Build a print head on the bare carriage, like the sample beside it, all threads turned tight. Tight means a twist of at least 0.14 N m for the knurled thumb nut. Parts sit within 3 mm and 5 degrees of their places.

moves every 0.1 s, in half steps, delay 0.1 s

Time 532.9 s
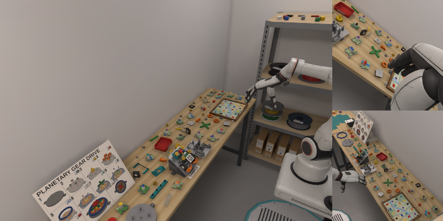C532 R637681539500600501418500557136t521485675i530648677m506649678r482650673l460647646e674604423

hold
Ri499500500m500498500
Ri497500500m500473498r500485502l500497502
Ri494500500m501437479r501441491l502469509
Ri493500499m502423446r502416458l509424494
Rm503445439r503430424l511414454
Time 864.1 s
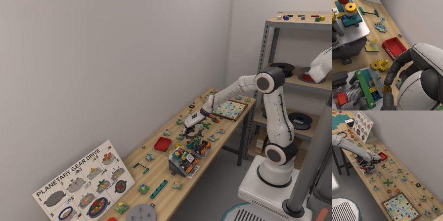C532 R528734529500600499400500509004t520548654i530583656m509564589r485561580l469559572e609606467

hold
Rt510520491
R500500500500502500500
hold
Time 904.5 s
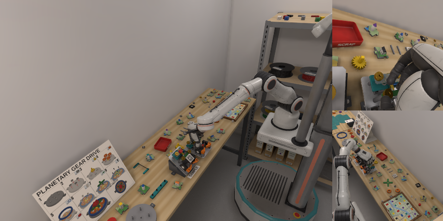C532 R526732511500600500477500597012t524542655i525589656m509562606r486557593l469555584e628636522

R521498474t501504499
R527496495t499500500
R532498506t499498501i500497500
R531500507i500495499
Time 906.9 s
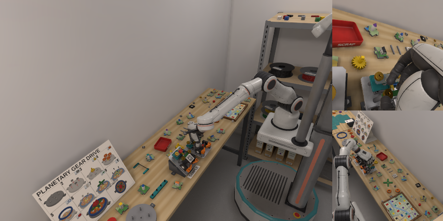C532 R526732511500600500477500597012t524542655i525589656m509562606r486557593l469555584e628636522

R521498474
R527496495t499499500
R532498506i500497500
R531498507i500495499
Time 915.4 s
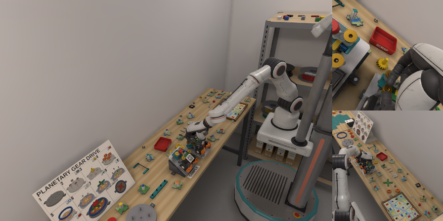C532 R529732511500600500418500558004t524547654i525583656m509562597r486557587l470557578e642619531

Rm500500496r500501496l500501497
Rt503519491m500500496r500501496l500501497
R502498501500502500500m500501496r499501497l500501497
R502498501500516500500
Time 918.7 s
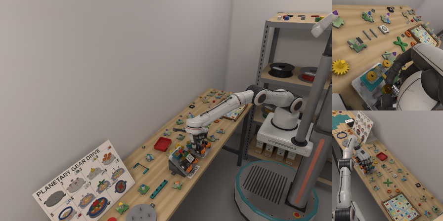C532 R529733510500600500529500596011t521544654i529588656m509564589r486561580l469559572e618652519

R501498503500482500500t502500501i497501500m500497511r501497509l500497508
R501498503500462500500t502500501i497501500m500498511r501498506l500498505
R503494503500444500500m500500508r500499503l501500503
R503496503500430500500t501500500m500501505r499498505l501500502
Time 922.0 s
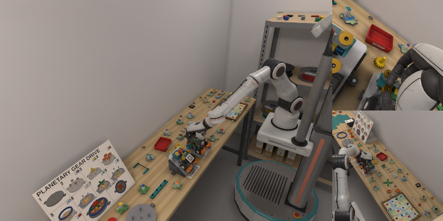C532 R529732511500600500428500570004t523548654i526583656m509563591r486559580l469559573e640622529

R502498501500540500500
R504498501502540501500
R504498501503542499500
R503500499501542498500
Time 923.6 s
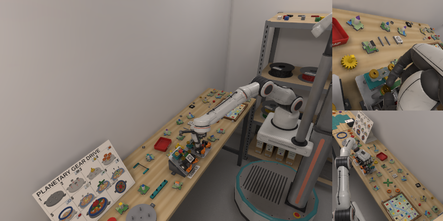C532 R530732510500600500503500600003t518549654i526582655m509564589r486561580l469559572e624642520

R496500499500514500500
R502498501500498500500
Rt514520489
hold
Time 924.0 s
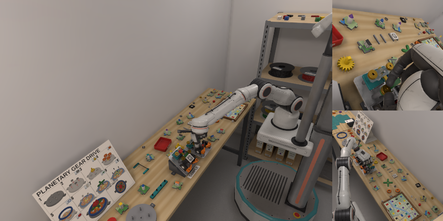C532 R530732510499600501506499600003t520549655i526582655m509564589r486561580l469559572e624642520

hold
hold
R502498501500500500500
hold
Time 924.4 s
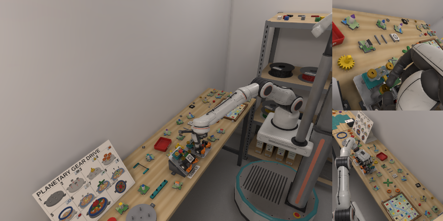C532 R531732510499600501506499600003t522549654i526582655m509564589r486561580l469559572e624641520

Ri502485493
hold
R502498501500500500500
hold
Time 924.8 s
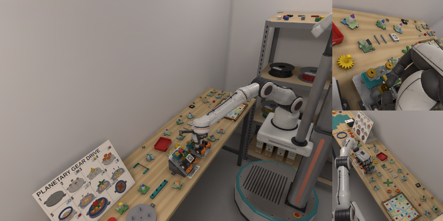C532 R532733510500600501506499600002t524550654i526581655m509564589r486561580l469559572e625641520

Rt508521490i503484493
hold
hold
hold
Rt505518491i503486493
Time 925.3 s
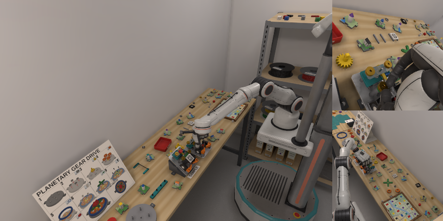C532 R532733510499600501506499600000t527551654i526581656m509564589r486561580l469559572e625641519

Rt502508496i501493497l499500500
Rt500499500i500499500r501500500
Rt500499500i500501500
Rt501499500i500502500
Rt502499499i500502499r499500500l501500500
Rt502497499i499503499
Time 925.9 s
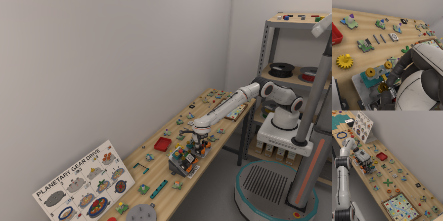C532 R532732510499600501506499600004t525548655i526583656m509564589r487561580l468559572e625641520

Rt501495500i499506500m500498507r499499502l501500502
Rt500495500i499506501m500497510r500497509l501497507
Rt499496500i500503501m500497511r500499507l501498505
Rt499500500m500500509r500499504l501498507
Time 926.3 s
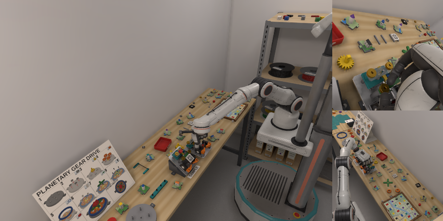C532 R531733510499600501506499600011t526543654i525589656m509561597r486558585l469557577e624641520

R497498501498486499500r500500503l500500504
R490498503498466499500m500501504l500501504
R492496505498444499500r500500503l501500502
R495498502498424499500r500500503l501500502
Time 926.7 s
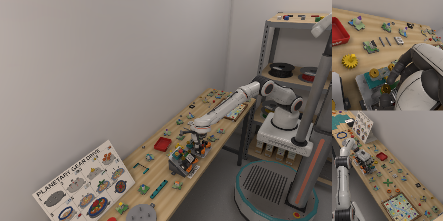C532 R529733511500600501488500599011t525543654i525589656m509562605r486558590l469557582e628635522

R497496501497416501500t499501500r500500503l501499501
R499498502497414501500l500499501
R499498502497426501500t499502500r500499502
R499498502499444502500l501499501
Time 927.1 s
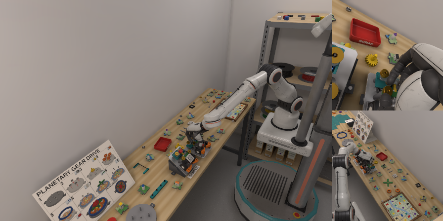C532 R528733511501600500432501574011t525543655i525589656m509562605r486558593l469556584e639622529

R499498502499464502500i499500500
hold
hold
hold
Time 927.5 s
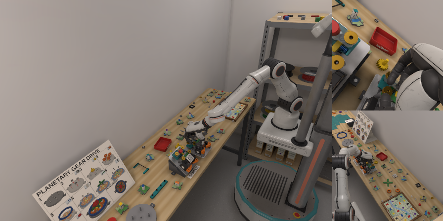C532 R528732511501600500418500557011t524543655i525589656m509562605r486557594l470555585e642619531

Rt500501500i501496501
hold
Ri501495500
Ri500494499
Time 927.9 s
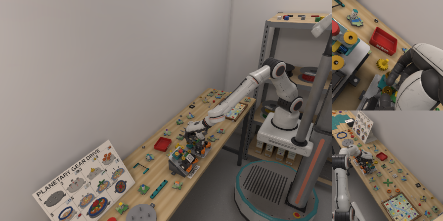C532 R528732511500600500418500557009t525543655i526585657m509562605r486557594l470555585e642619531

Ri500495500
Ri500495500
Rt500507497i501496497m500500499r500500499l500500499
Rt501515494i502489493m500500496r500500496l500501497
Rt502522490i504483489m500499495l501500496
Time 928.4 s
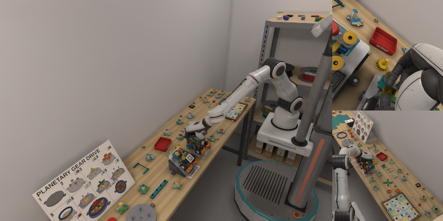C532 R528732511501600500418500558006t525544655i526581656m509562604r486557592l470555583e642619531

Rt502522490m500500495r500500496l501501496
Rt502522491i503481490m500500495r500500496l501501496
Rt501521491m500500496r500500496
Rm500500496r500501496l500501497
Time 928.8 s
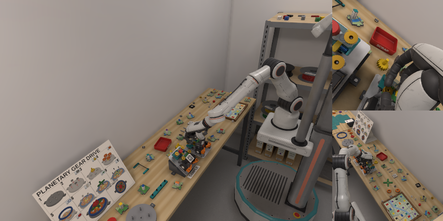C532 R528733510501600500418500557004t524546654i526580656m509562597r486557587l470557578e642619531

Rt503521491i504482489m500500496r500501496l500501497
Rm500500496r500501496l500501497
Rm500500496r499501496l500501497
R504498506500512500500
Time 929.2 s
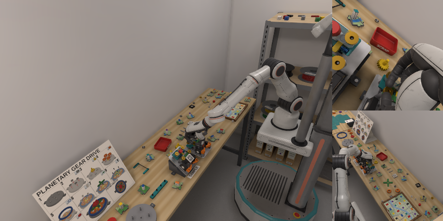C532 R528732510501600500418500557004t524546654i526580656m509562592r486558582l470558574e642619531

R504498506500530500500m500502498r499502498l500501498
R504498506500540500500
R505498504500542500500m500502498r500502499l500501499
R505498504500542500500
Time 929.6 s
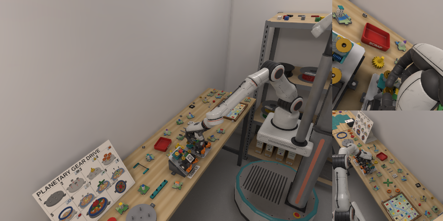C532 R528732510501600499435501576005t521546654i526580656m509564590r486560580l469559573e638623528

R507498505502544501500t507521491r500502499
R507498505502544501500
R509498505500544500500
R509498505500542500500
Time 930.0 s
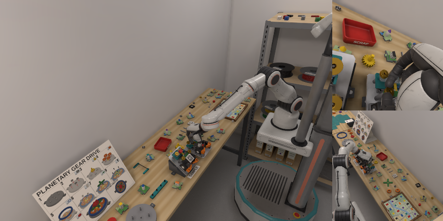C532 R527733510500600499462501593004t522546654i527580656m509564589r486561580l469560572e632630524

R509498504501542498500
R509498504500536500500
R512498502500524500500
R512498502500516500500
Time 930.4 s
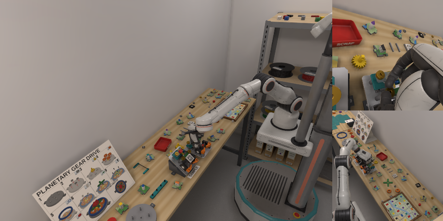C532 R527733510500600500485500599000t528550653i527578656m509564589r486561580l469560572e627637521

R513496500500516500500t499517492
R513496500500516500500
R513496500500516500500
R513496499500524500500
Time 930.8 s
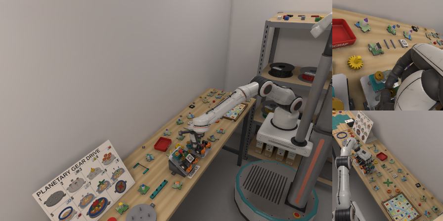C532 R527733510501600500496500600000t528550653i527578656m509564589r486561580l469560572e624641521

R513496499499534502500
R515496499499540502500
R516496497500542500500
R515496493500530500500t499518492i503482490
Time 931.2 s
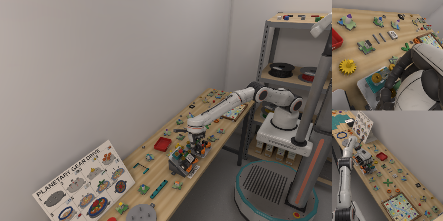C532 R527733511501600500524500597000t528552652i527576655m509564589r486561580l469560572e618652520

R515496493499514502500
hold
Rt497515494i503482488
R504498501
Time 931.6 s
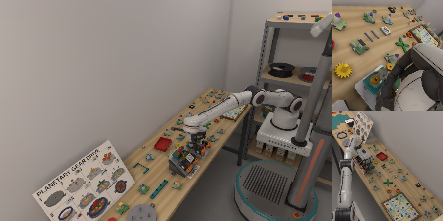C532 R527733511500600499529501596000t531557651i528574656m509564589r486561580l469560572e617654520

hold
R507498498t497516494i504481488
Rt497516493
Ri504481487
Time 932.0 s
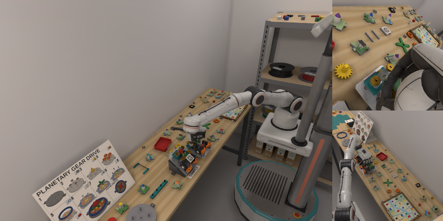C532 R526732512500600499529501596000t530558652i527573657m509564589r486561580l469560572e616655520

Rt498517492i505480486
R504498501
Ri505481486
Rt498516491
hold
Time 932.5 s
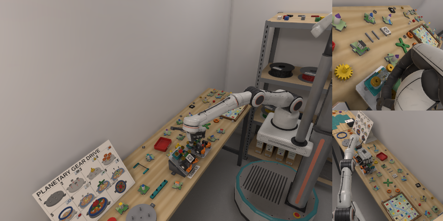C532 R526732512500600499530501596000t530558653i527573657m509564589r486561580l469560572e616656520

Rt498515491i504482487
R504498501i504483487
Rt498514491
Ri504486489
Rt499513491i504487489
Rt498511492i503489490m500500501
Rt497501497i501500496m500501504r500498503l500499502
Rt496486501i499515501m499498511r500498505l500498506
Rt495479504i497522503m499498509r500497508l501496511
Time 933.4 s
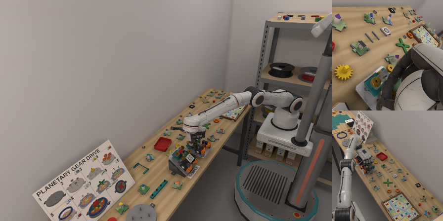C532 R526732512500600499530501596000t529558650i527575654m510564591r486560581l468559574e616656520

Rt496481505m500499506
Rt499492503i499508502m500500503
R505496498500492500500t500500501m500500507r500500503l501500502
R511498493500472500500t500503500i500498500r500500503
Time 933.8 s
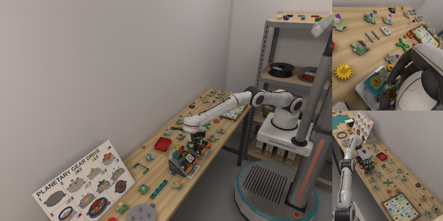C532 R526733512500600499529501596019t525539655i525595657m509562600r486558588l469555583e617654520

R516498491500452500500i500497500l501500501
R513496494500436500500t500502500m500500501r500500503
R504496500499426502500t500502500
R501496503499422502500i500499499r500499502
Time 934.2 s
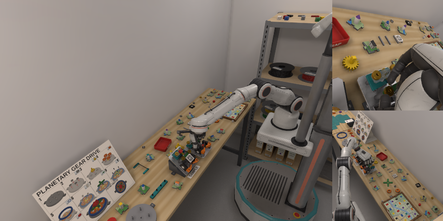C532 R528733510501600500489500599014t524541654i525592657m509562605r486558592l470555585e628636522

R501498503499418502500
R501498503499420502500t500501500
R503496503497434501500
R501496503497452501500t500502500
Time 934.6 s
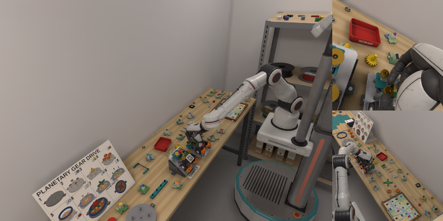C532 R528733511501600500435501576013t525542655i525591656m509562606r486557593l470555585e639622529

R501498503499476502500
Rt499502500i500499501
Rt499502500
R499500502t499503500
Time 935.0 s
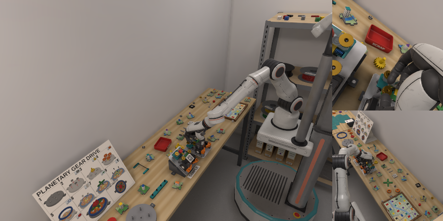C532 R528732511500600500424500564012t524543655i525591657m509562605r486557594l470555585e641620530

R501500503t500500499i501497500
Rt500499499i501497500
R503500503i500497500
Ri500497500
Ri500497500
